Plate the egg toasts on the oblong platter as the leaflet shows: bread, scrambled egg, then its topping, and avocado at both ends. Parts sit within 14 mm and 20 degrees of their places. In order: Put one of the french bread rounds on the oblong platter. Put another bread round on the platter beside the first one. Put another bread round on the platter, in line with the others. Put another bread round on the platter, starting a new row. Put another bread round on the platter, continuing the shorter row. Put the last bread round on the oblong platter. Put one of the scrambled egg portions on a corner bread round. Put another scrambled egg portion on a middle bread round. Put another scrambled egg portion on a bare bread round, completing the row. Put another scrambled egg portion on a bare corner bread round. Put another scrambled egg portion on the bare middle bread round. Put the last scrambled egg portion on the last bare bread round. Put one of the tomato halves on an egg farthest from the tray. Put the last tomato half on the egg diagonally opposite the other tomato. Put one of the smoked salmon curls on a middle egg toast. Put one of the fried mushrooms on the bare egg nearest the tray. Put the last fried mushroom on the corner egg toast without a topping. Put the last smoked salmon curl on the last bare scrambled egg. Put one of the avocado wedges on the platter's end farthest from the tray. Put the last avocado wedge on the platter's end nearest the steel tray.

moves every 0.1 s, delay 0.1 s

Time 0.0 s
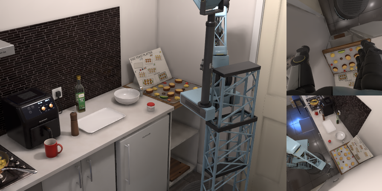C525 R637769965500600499412500452152t500408676i530590678m500590678r470590678e622622881

hold
Ri500503499r500503499
Ri500513494r500513494
Ri500520490r500520490
Ri500528482r500528482
Ri500522485r500522485
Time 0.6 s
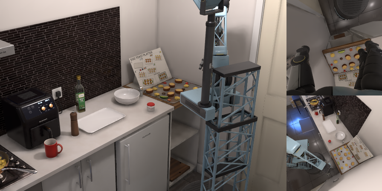C525 R637769965500600499412500452152t500408676i530605672m500590678r470605672e622622881

Ri500515489r500515489
Ri500508494r500508494
hold
hold
R496499501t500504500m500497500
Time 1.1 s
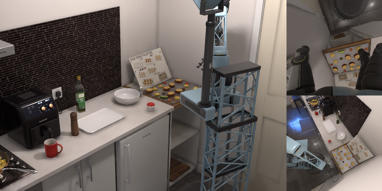C525 R637769965500600499412500452152t500407676i530624658m500590678r470624658e622622881

R491497503t500507500m500493500
R484496506t500510500m500490500
R478496508t500511500m500489500
R471496509t500510499m500490499
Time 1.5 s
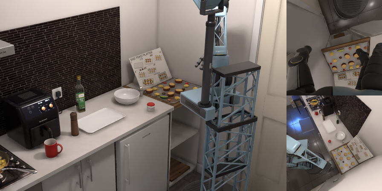C525 R633768967500600499412500452142t500416676i530623658m500581679r470623658e622622881

R466495510500501500500t500508499m500490499
R462494511500502500500t500507499m500490499
R459495512500502500500t500506500m500489500
R457495512500503500500t500507500m500489500
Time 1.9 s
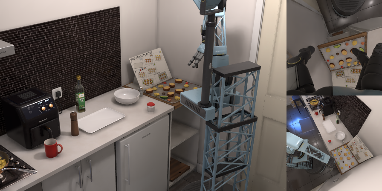C525 R618766971500600499411500454120t500426676i530623658m500569678r470623658e618623882

R457495513500503500500t500507500m500488500
R459496517501503501500t500508500m500488500
R462497523501504501500t500509500m500488500
R466499530500504501500t500509500m500488500
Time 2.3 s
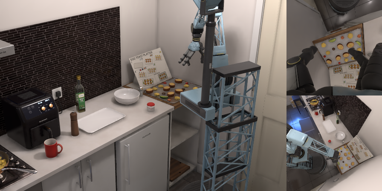C525 R601764977501600500409500458098t500433676i530623658m500555678r470623658e612624885

R471501534500504500500t500509500m500495500
R475506537500504500500t500509500m500495500
R477510537501504501500t500509500
R478515536501504501500t500509500e481520531
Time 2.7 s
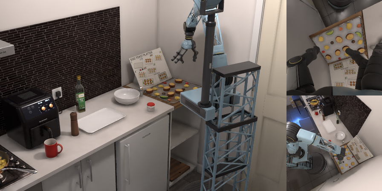C525 R589765992501600499407500464081t500442676i530623658m500546678r470623658e605630896

R480520534501504501500t500510500
R481526531501504500500t500503500i500501499m500494500r500501499
R483530528501504500500t500510499i500498502m500481497r500498502
R484534525501504500500t500501500i500501499m500500501r500501499
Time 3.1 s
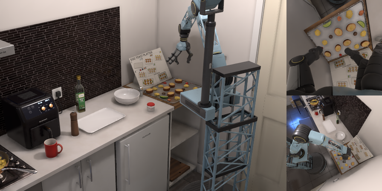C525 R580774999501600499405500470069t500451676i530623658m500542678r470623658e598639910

R484536523501504501500t500502500i500502498m500505501r500502498
R484537521501504501500
R484538520501504501500i500503497r500503497
R483538519501503500500
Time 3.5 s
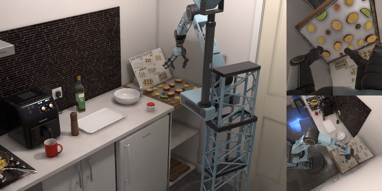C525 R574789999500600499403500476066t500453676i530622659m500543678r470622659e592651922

R483538519501504500500e482530522
R484536519501504500500
R485534517501503501500
R486531515502502501500
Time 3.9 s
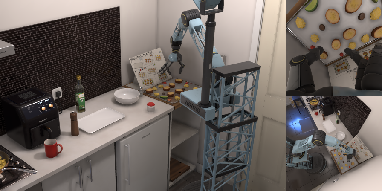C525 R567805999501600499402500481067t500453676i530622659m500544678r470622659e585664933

R488529513
R490525510501501500500
R492522508
R495517505
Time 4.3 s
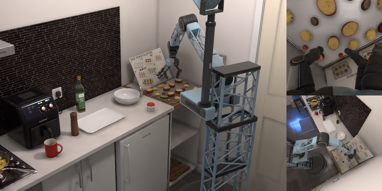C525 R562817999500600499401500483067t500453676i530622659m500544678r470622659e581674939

R497514503
R498508502
hold
hold
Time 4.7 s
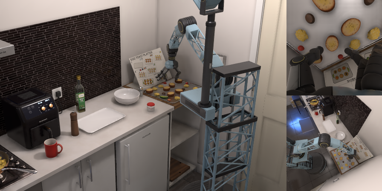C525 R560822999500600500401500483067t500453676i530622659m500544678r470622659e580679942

hold
hold
R502501500500501500500
R504501499
R505502498
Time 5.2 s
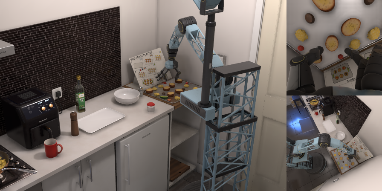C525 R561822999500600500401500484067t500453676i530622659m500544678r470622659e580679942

R505502498
R505503499
R504504499
R503505499
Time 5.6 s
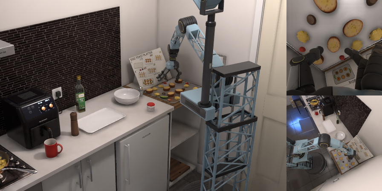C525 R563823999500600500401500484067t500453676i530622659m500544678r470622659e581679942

R502505499
R501505500
R500506500
R500506500
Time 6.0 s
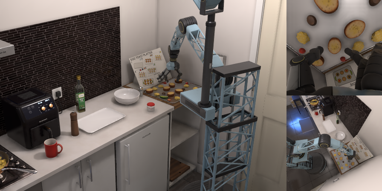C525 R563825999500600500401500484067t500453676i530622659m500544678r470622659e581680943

R500505500
R500505500
R500505500e496504501
R500506500
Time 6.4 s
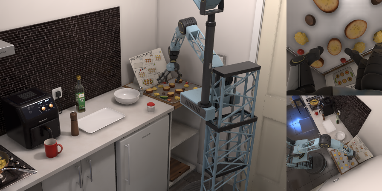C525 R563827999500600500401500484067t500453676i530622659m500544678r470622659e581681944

R500506500
R500506500
R500506500
R500506500
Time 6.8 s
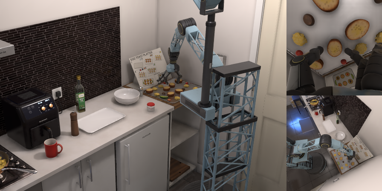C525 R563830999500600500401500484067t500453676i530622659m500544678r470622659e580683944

R500505500
R500504500
R500503500
R500502500
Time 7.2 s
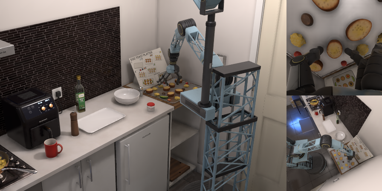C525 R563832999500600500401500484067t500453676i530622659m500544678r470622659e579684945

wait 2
Ri500502498m500499500r500502498
Rt500504500m500496500
Rt500505500m500495500
Rt500505500i500503497m500495500r500503497
